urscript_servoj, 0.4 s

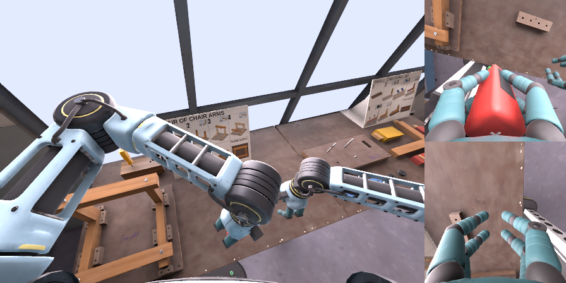R joints 61 76 -89 133 -115 75 50, 319 -257 141, 0 0 -100, -98 -18 0, 20, tips 19 -18 131, 19 18 131, -19 18 131, -19 -18 131. L joints 93 2 -93 122 -89 85 60, 223 -65 271, 0 -1 -100, 52 -86 1, 17, tips 19 16 130, 19 -17 130, -19 -18 130, -19 18 130. Torso joints 809. Base. Head 0 49. Camera 131 -3 706, 66 0 -75, 0 -100 0
servoj([1.0574, 1.3297, -1.5556, 2.3269, -2.0009, 1.3097, 0.8760]) # right
rq_move(209) # right
set_thumb([0.019, -0.018, 0.131]) # right
set_index([0.019, 0.018, 0.131]) # right
set_middle([-0.019, 0.018, 0.131]) # right
set_ring([-0.019, -0.018, 0.131]) # right
servoj([1.6300, 0.0397, -1.6185, 2.1249, -1.5510, 1.4914, 1.0541]) # left
rq_move(217) # left
set_thumb([0.019, 0.016, 0.130]) # left
set_index([0.019, -0.017, 0.130]) # left
set_middle([-0.019, -0.018, 0.130]) # left
set_ring([-0.019, 0.018, 0.130]) # left
set_torso([0.809])
set_base([0.000, 0.000, 0.0000])
set_head([0.0019, 0.8507])

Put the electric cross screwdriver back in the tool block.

servoj([1.0568, 1.3320, -1.5561, 2.3268, -2.0011, 1.3083, 0.8741]) # right
rq_move(208) # right
set_index([0.019, 0.019, 0.131]) # right
servoj([1.6311, 0.0365, -1.6163, 2.1225, -1.5490, 1.4930, 1.0550]) # left
rq_move(252) # left
set_thumb([0.017, -0.014, 0.113]) # left
set_index([0.025, 0.026, 0.097]) # left
set_middle([-0.013, 0.026, 0.098]) # left
set_ring([-0.013, -0.025, 0.098]) # left
set_base([0.000, -0.001, -0.0067])
set_head([0.0047, 0.8513])
